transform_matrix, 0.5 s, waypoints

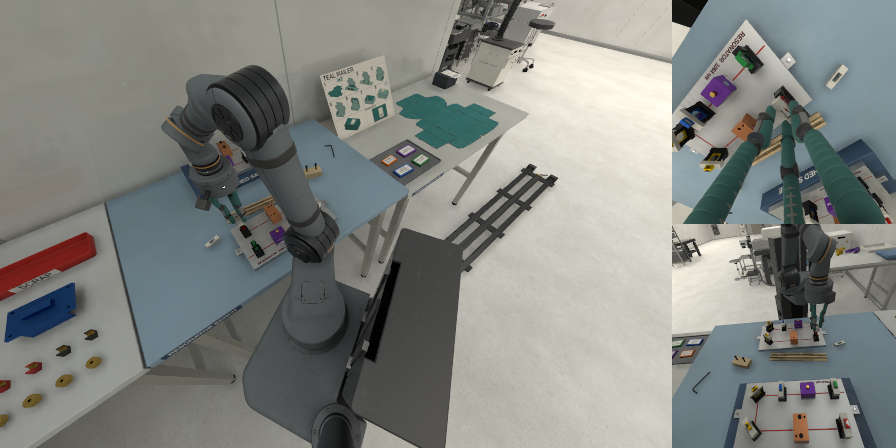R 419 -182 103, 0 1 -100, 48 88 1, 25. Base. Camera -32 101 666, 22 -54 -81, -93 -38 0
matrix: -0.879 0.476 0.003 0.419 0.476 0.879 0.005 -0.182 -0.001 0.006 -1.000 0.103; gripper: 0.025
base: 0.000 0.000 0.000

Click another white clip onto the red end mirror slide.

matrix: -0.878 0.478 0.006 0.418 0.478 0.878 -0.001 -0.184 -0.006 0.002 -1.000 0.101; gripper: 0.017
base: 0.000 -0.001 0.000
